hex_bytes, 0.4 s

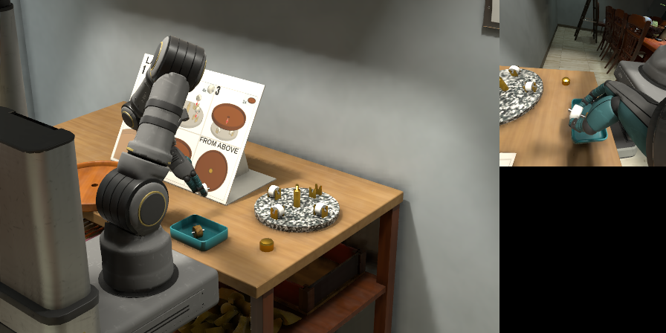R -120 813 1660, 44 85 30, 35 15 -92, 13, tips 13 21 104, 14 56 105, 5 38 53. Base. Camera 917, -1 42 91, 100 1 0

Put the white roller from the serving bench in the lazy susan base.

BCF99E95A8967C6601FFF800800800800800800800800800800800800
